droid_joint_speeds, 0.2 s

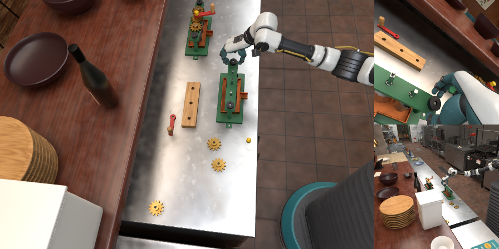R joints 31 49 69 42 -69 -1, 517 -611 125, 0 0 -100, 96 -27 0, 37, tips 15 20 124, 24 72 125, 7 72 125, -10 40 66, -21 39 59. Torso joints 410. Base. Camera 641 140 1078, 8 -45 -89, -99 4 -11

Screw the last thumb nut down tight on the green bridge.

[0.52, 0.02, -0.69, 0.76, -0.26, -1.74, 0.61, 0.000, 0.000, 0.000, 0.000, 0.000, 0.000, 0.000, 0.006, -0.001, 0.000, 0.000, 0.000, 0.000, 0.000, 0.000, 0.000, 0.000, 0.000, 0.00]
